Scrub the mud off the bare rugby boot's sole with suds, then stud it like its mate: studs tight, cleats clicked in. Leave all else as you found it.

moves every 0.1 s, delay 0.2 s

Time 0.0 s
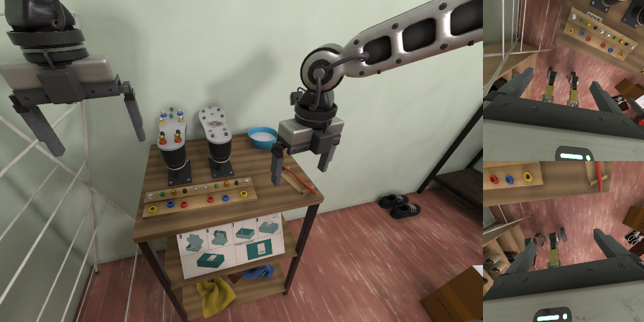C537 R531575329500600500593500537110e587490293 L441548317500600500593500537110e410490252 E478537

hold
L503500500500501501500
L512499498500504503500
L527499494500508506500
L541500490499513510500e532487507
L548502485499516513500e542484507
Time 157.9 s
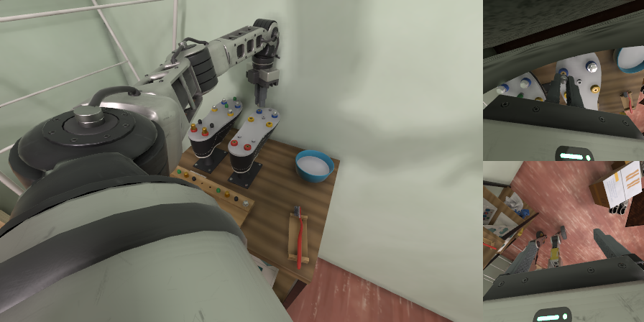C544 R606572216500600500552500415110e581486155 L518590411500600500555500417012e476539352 E558544

L500505500
L500503500
L500502500
hold
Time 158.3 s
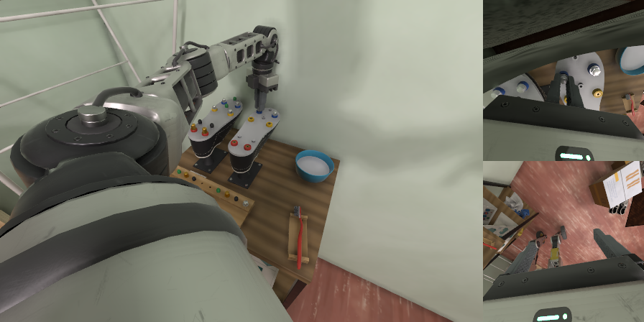C544 R606571216500600500552500415110e581486155 L517592411500600500555500417012e476540352 E558544

hold
L500501500500523500500
L500501500500546500500
L500501500500555500500
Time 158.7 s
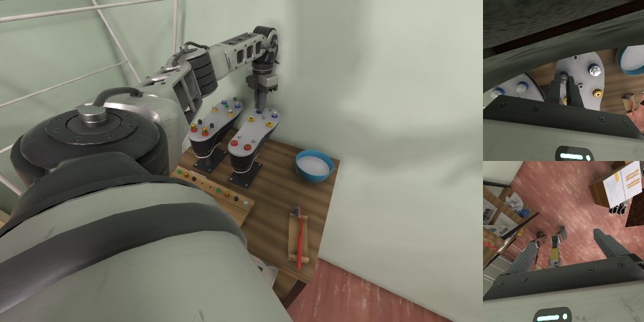C544 R606572216500600500552500415110e581486155 L517592411500600500534500406012e476540352 E558544

L500501500500555500500
L500501500500555500500
L500501500500555500500
L500501500500555500500
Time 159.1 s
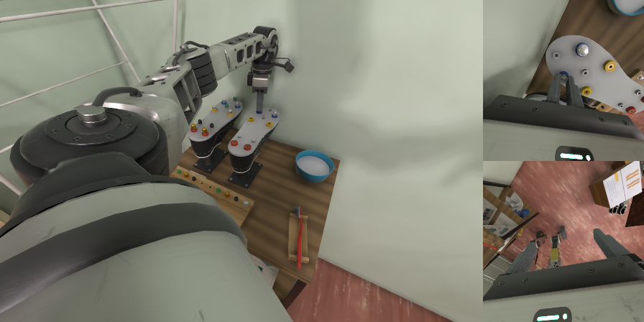C544 R606572216500600500552500415110e581486155 L517592411500600500453500412012e476539352 E558544

L500501500500553500500
L500501500500542500500
L500501500500528500510
L500501500500514500508
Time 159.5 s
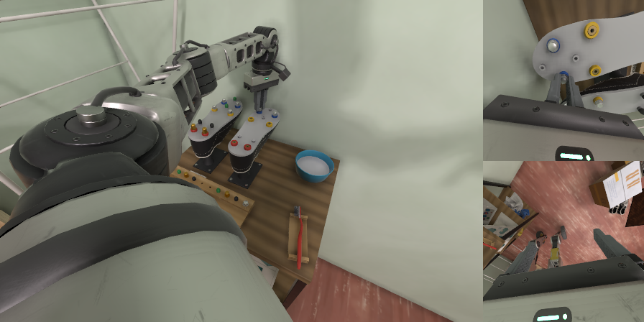C544 R606572216500600500552500415110e581486155 L517592411500600500409500458012e476539352 E558544

hold
hold
hold
hold
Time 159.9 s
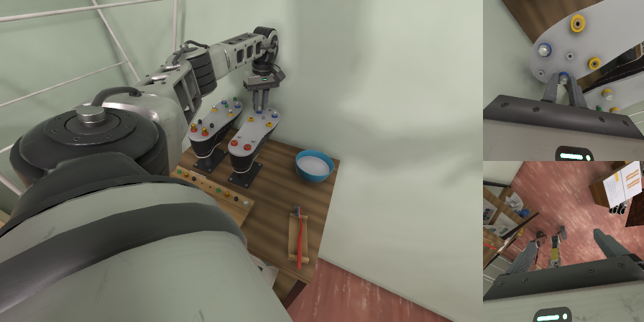C544 R606571216500600500552500415110e581486155 L517593411500600500405500470020e476539352 E558544

L500500500500481500500
L500500500500461500500
L500500500500455500500
L500500500500455500500
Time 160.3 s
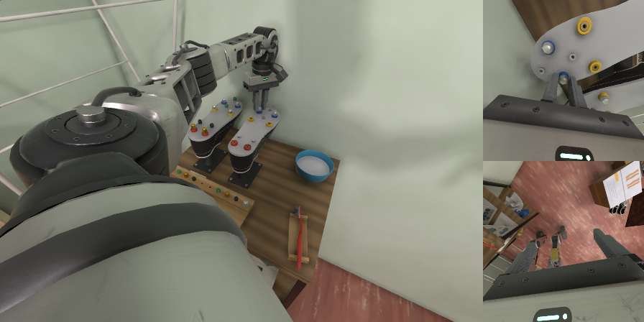C544 R606571216500600500552500415110e581486155 L517593411500600500422500437020e476539352 E558544

L500500500500454500500
L500500500500457500500
L500500500500473500500
hold
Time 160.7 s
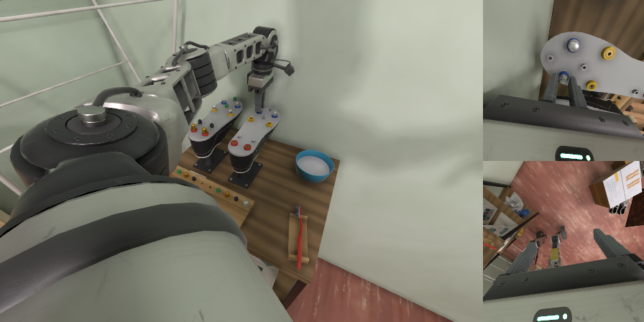C544 R606571216500600500552500415110e581486155 L517593411500600500475500403020e476540352 E558544

hold
L500500500500500500480
hold
hold
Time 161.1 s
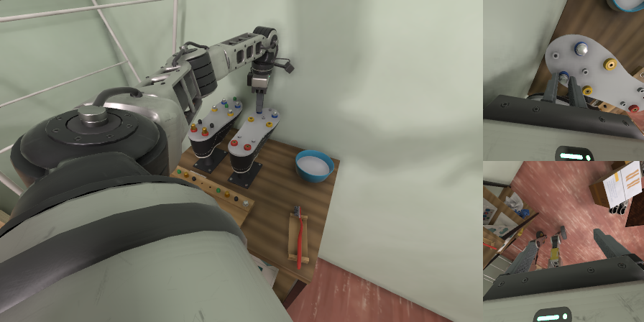C544 R606571216500600500552500415110e581486155 L517593411500600500479500402013e476540352 E558544

hold
hold
hold
L500500500500519500500
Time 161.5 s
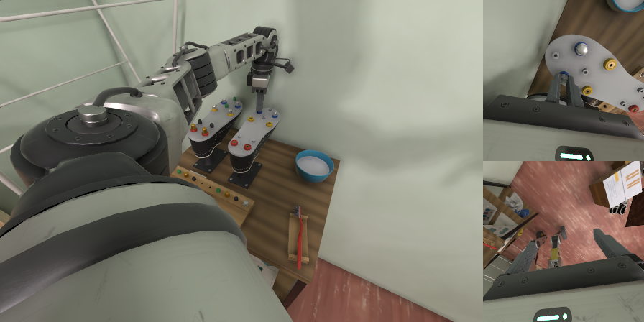C544 R606571216500600500552500415110e581486155 L517593411500600500479500402012e476540352 E558544

L500500500500538500500
L500500500500544500500
L500500500500544500500
L500500500500545500500
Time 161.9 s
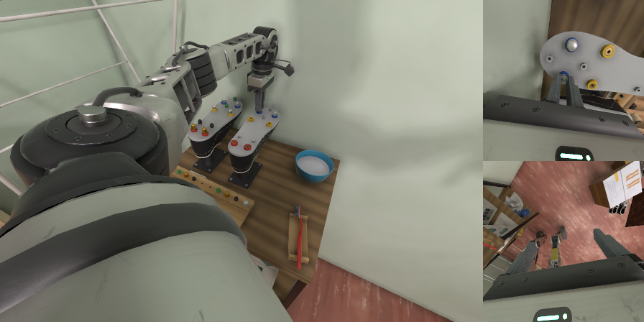C544 R606571216500600500552500415110e581486155 L517593411500600500432500427012e476540352 E558544

L500500500500542500500
L500500500500527500500
L500500500500512500510
L500500500500504500508
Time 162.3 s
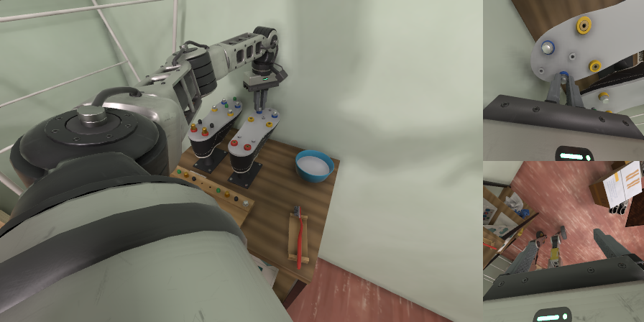C544 R606571216500600500552500415110e581486155 L517593411500600500405500468012e476539352 E558544

hold
hold
hold
hold
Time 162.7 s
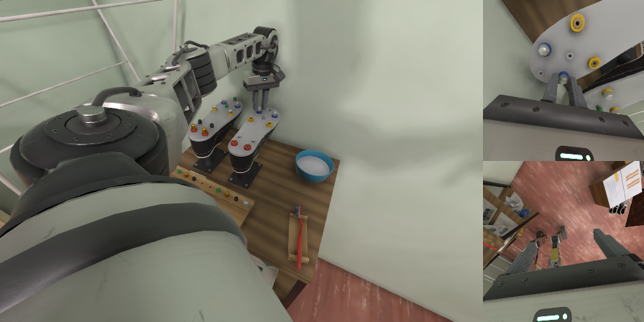C544 R606571216500600500552500415110e581486155 L517593411500600500405500470020e476539352 E558544

L500500500500480500500
L500500500500461500500
L500500500500455500500
L500500500500454500500
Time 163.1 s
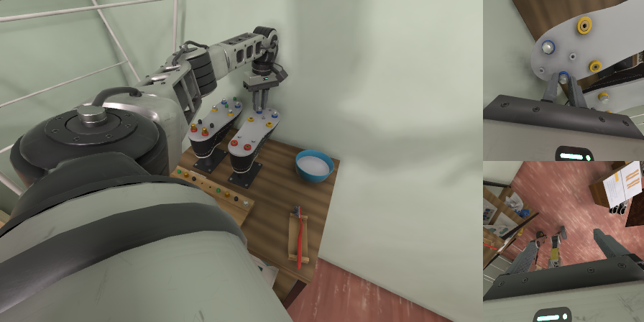C544 R606571216500600500552500415110e581486155 L517593411500600500417500444020e476540352 E558544

L500501500500454500500
L500501500500457500500
L500500500500473500500
hold
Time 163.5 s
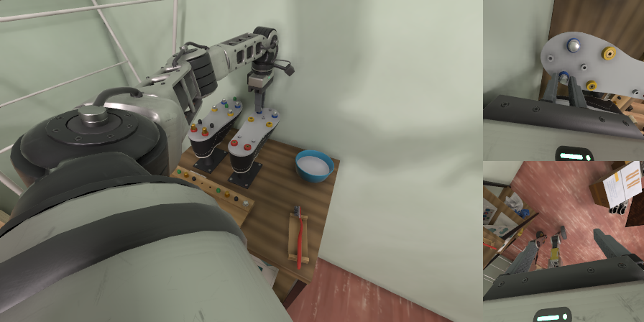C544 R606571216500600500552500415110e581486155 L517593411500600500476500403020e476540352 E558544

hold
L500500500500500500480
hold
hold
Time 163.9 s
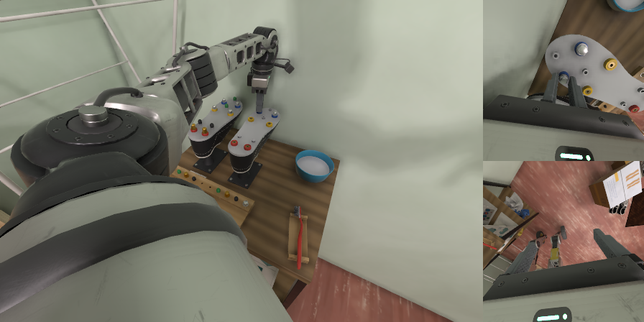C544 R606571216500600500552500415110e581486155 L517593411500600500479500402012e476540352 E558544

hold
hold
hold
L501500500500519500500
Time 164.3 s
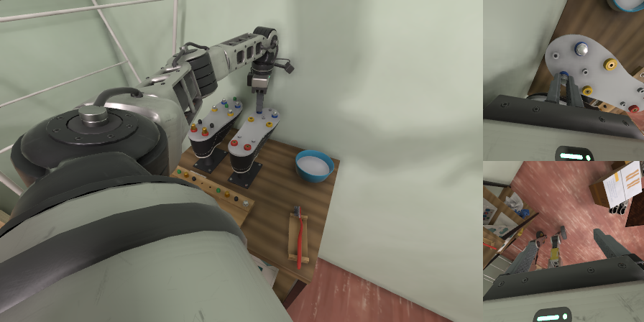C544 R606571216500600500552500415110e581486155 L517593411500600500479500402012e476540352 E558544

L501500500500538500500
L500500500500544500500
L500500500500544500500
L500500500500545500500
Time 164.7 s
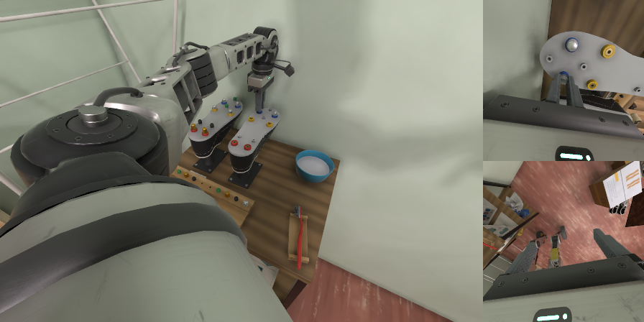C544 R606571216500600500552500415110e581486155 L517593411500600500439500421012e476540352 E558544

L500500500500542500500
L500500500500527500500
L500500500500512500510
L500500500500504500508
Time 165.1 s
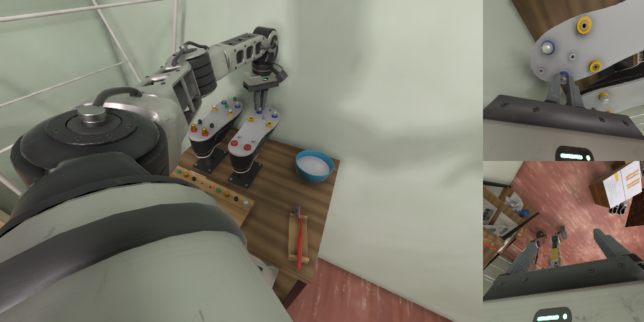C544 R606571216500600500552500415110e581486155 L517593411500600500406500467012e476540352 E558544

hold
hold
hold
hold
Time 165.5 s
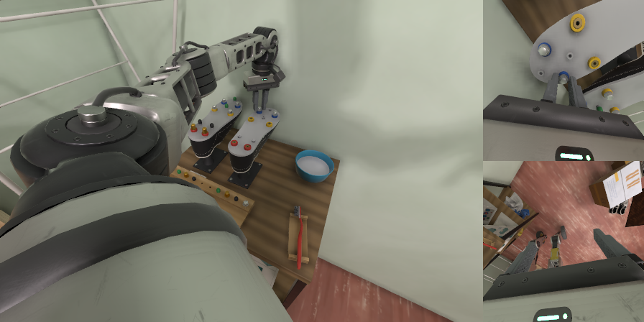C544 R606571216500600500552500415110e581486155 L517593411500600500405500470020e476540352 E558544

L500500500500480500500
L500500500500461500500
L500500500500455500500
L500500500500454500500
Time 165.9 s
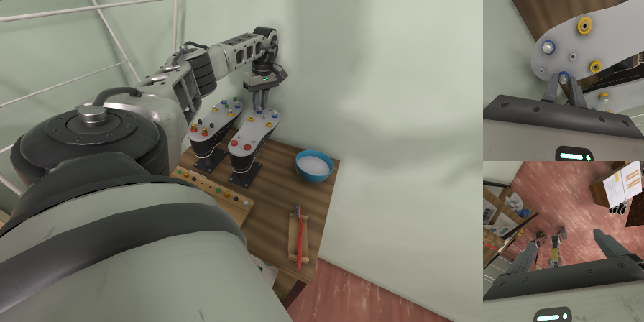C544 R606571216500600500552500415110e581486155 L517593411500600500422500437020e476540352 E558544

L500500500500454500500
L500500500500457500500
L500500500500474500500
L500500500500491500500
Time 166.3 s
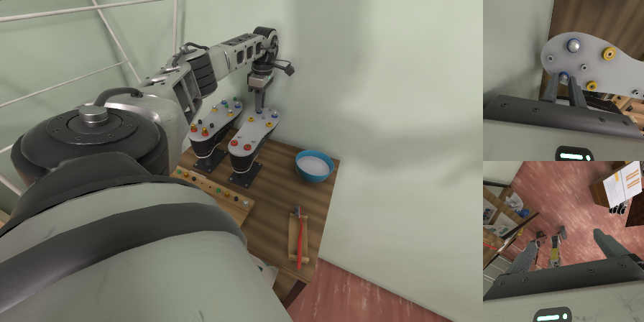C544 R606571216500600500552500415110e581486155 L517593411500600500471500404020e476540352 E558544

hold
L500500500500500500480
hold
hold
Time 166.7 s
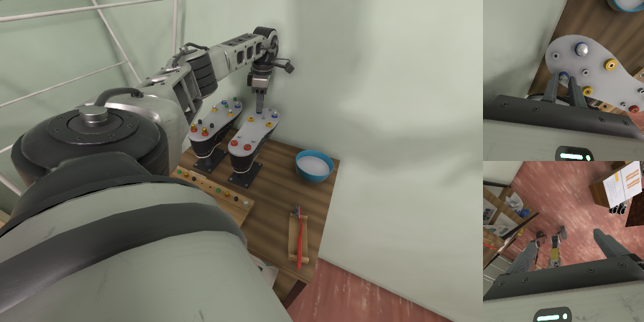C544 R606571216500600500552500415110e581486155 L517593411500600500479500402020e476540352 E558544

hold
hold
hold
L500500500500519500500
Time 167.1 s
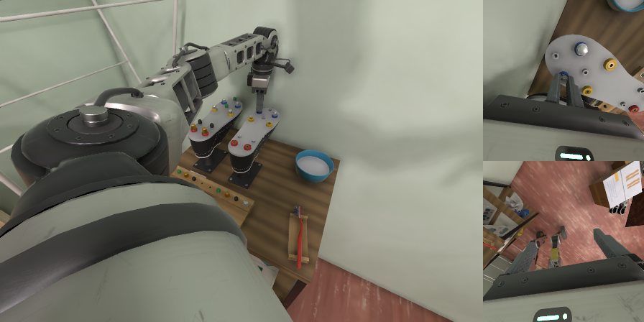C544 R606571216500600500552500415110e581486155 L517593411500600500479500402012e476540352 E558544

L500500500500538499500
L500500500500544500500
L500500500500544500500
L500500500500545500500
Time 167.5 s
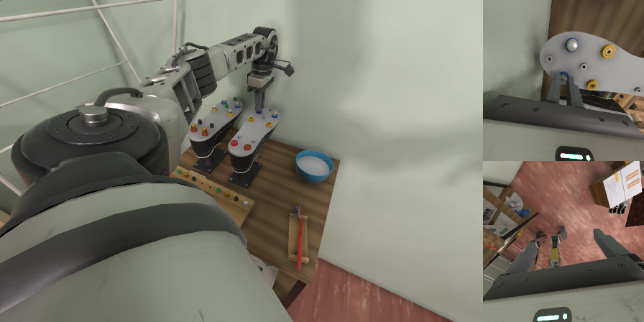C544 R606571216500600500552500415110e581486155 L517593411500600500438500421012e476540352 E558544

L500500500500542500500
L500500500500527500500
L500500500500512500510
L500500500500503500508
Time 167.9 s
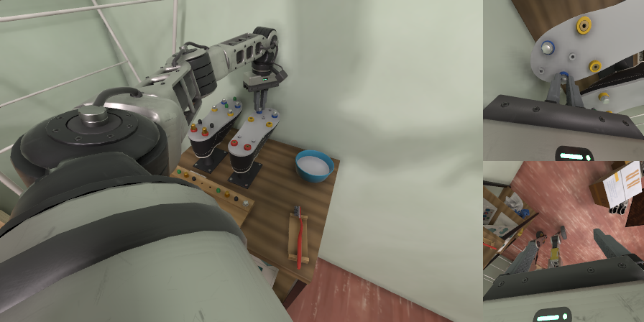C544 R606571216500600500552500415110e581486155 L517593411500600500405500468012e476540352 E558544

hold
L500500500500500500500
hold
hold
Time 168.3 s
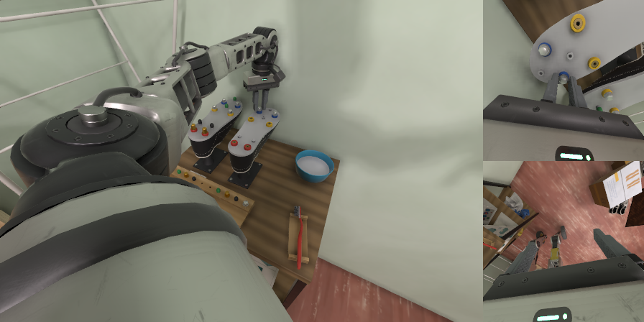C544 R606571216500600500552500415110e581486155 L517593411500600500405500470020e476540352 E558544

L500500500500480500500
L500500500500461500500
L500500500500455500500
L500500500500455500500
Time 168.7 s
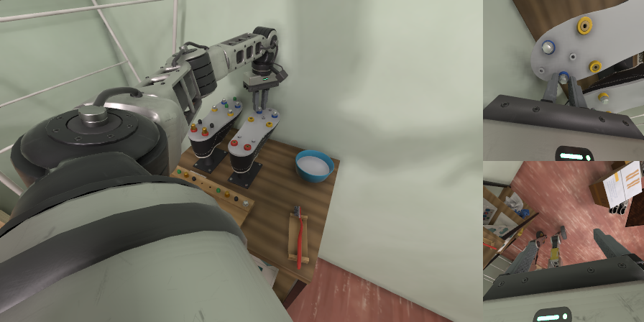C544 R606571216500600500552500415110e581486155 L517593411500600500422500437020e476540352 E558544

L500500500500454500500
L500500500500457500500
L500500500500473500500
hold
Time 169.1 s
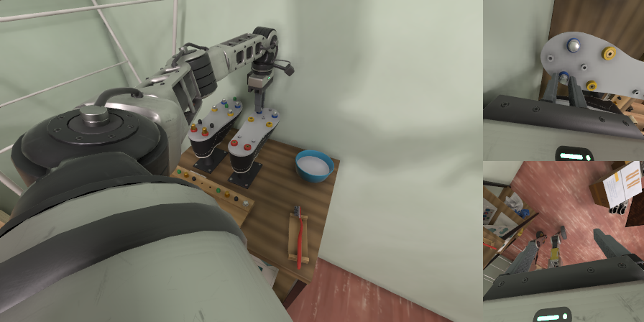C544 R606571216500600500552500415110e581486155 L517593411500600500476500403020e476540352 E558544

hold
L500500500500500500480
hold
hold
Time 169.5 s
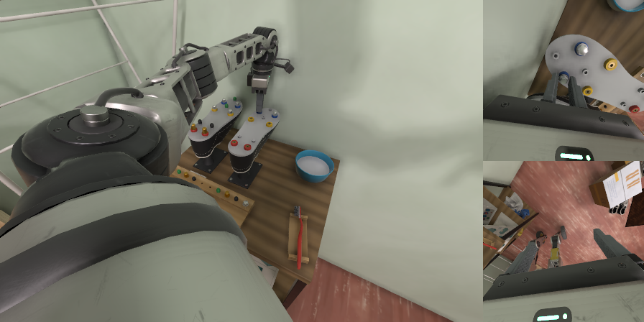C544 R606571216500600500552500415110e581486155 L517593411500600500479500402013e476540352 E558544

hold
hold
hold
L501500500500519500500
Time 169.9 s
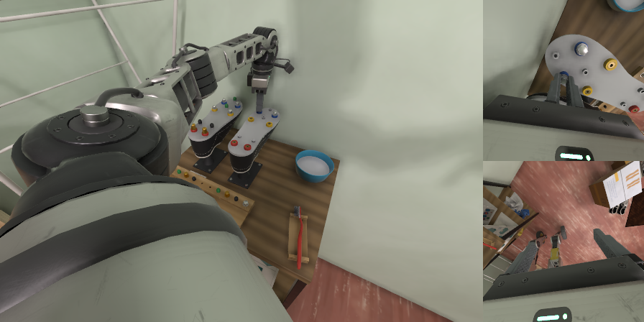C544 R606571216500600500552500415110e581486155 L517593411500600500479500402012e476540352 E558544

L501500500500538500500
L501500500500544500500
L500500500500544500500
L500500500500545500500
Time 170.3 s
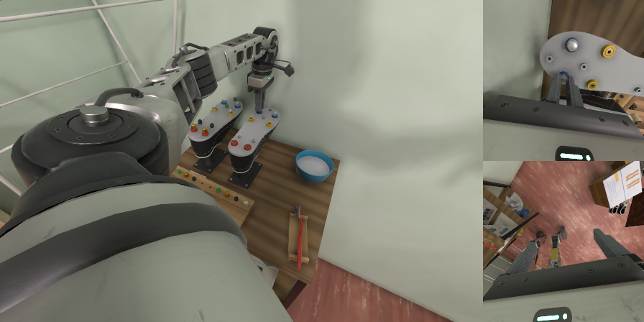C544 R606571216500600500552500415110e581486155 L517593411500600500432500426012e476540352 E558544

L500500500500542500500
L500500500500527500500
L500500500500512500510
L500499500500504500508
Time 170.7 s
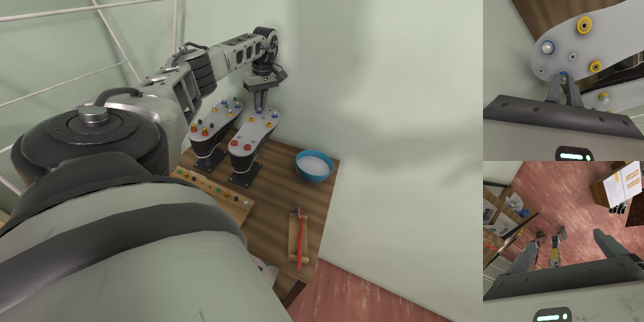C544 R606571216500600500552500415110e581486155 L517593411500600500406500466012e476540352 E558544

hold
L500500500
hold
hold
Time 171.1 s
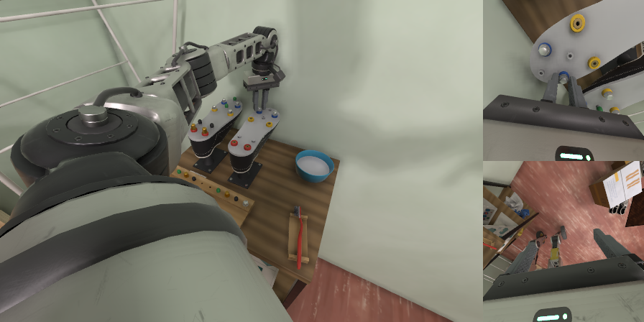C544 R606571216500600500552500415110e581486155 L517593411500600500405500470020e475540352 E558544

L500500500500480500500
L500500500500461500500
L500500500500455500500
L500500500500454500500e499497500
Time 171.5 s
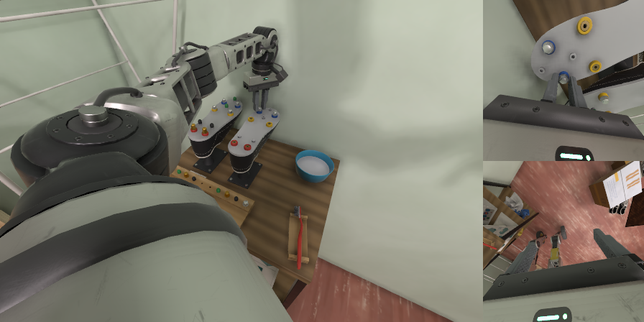C544 R606571216500600500552500415110e581486155 L517593411500600500417500444020e476540352 E558544

L500500500500454500500
L500500500500457500500
L500500500499474500500
L500500500499491500500
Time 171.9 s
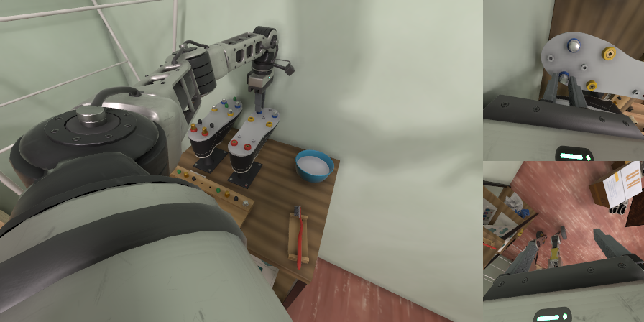C544 R606571216500600500552500415110e581486155 L517593411500600500476500403020e475539352 E558544

hold
L500500500501500500480
hold
hold
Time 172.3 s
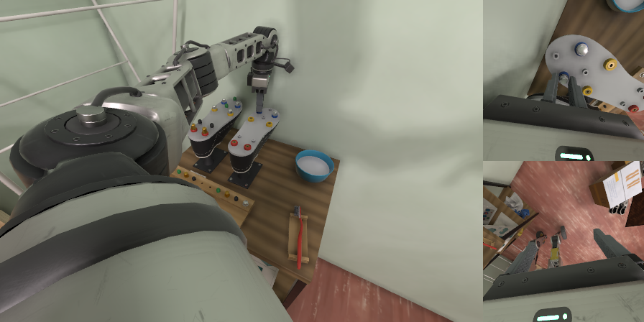C544 R606571216500600500552500415110e581486155 L517593411500600500479500402012e476539352 E558544

hold
hold
hold
L500500500500519500500
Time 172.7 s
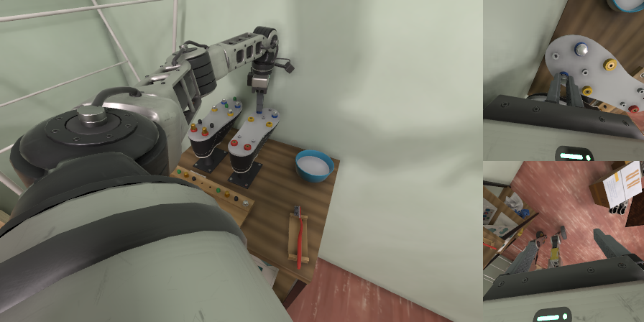C544 R606571216500600500552500415110e581486155 L517593411500600500479500402012e475539352 E558544

L500500500500538500500
L500500500500544500500
L500500500500544500500
L500500500500545500500
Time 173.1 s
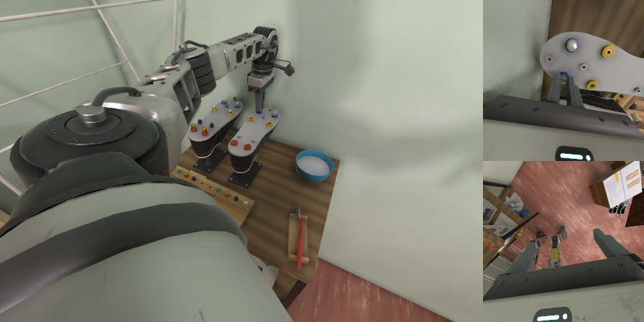C544 R606571216500600500552500415110e581486155 L517593411500600500432500427012e475539352 E558544

L500500501500542500500
L500500501500527500500
L500500501500512500510
L500500501500504500508
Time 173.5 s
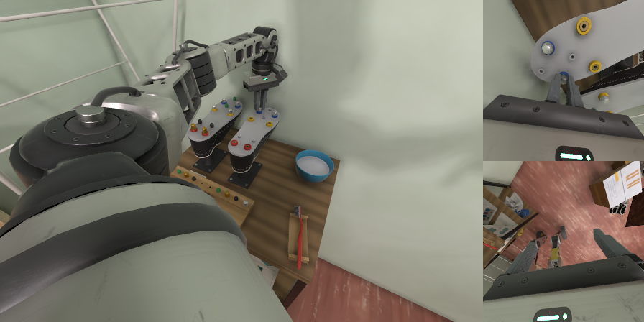C544 R606571216500600500552500415110e581486155 L517593411500600500406500467012e476539352 E558544

hold
hold
hold
hold
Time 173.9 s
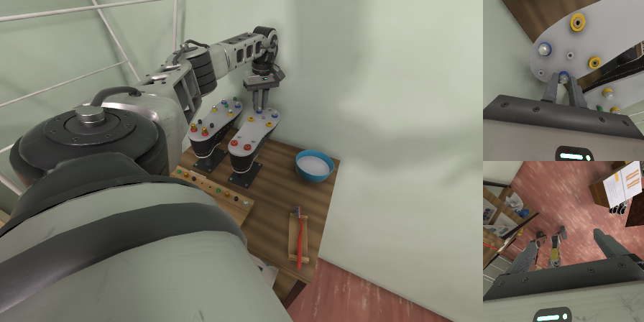C544 R606571216500600500552500415110e581486155 L517593411500600500405500470020e476539352 E558544

L500500499500480500500
L500500499500461500500
L500500500500455500500
L500500500500454500500
